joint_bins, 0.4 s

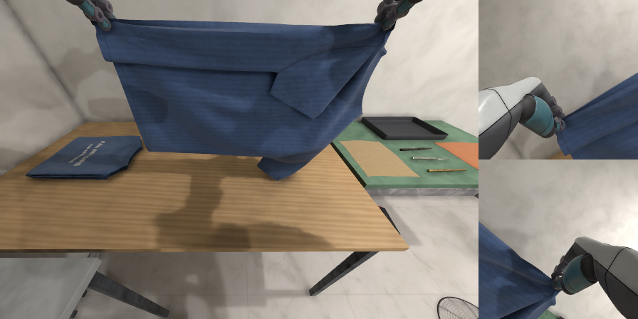R joints 134 68 -58 124 55 -80 46, 711 -315 488, 57 -10 -81, 82 7 57, 0, tips 20 48 154, 30 63 155, 5 62 155. L joints 144 68 -70 124 58 -76 56, 710 286 488, 57 0 -82, -82 0 -57, 0, tips 23 -46 153, 30 -64 155, 6 -60 153. Torso joints 292. Base. Head 0 40. Camera 259 0 471, 77 0 -64, 0 -100 0

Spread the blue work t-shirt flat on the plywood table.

119 124 125 120 118 136 127 0 128 128 128 128 128 128 128 128 128 119 124 126 120 118 136 128 0 128 128 128 128 128 128 128 128 128 128 128 128 128 128 128
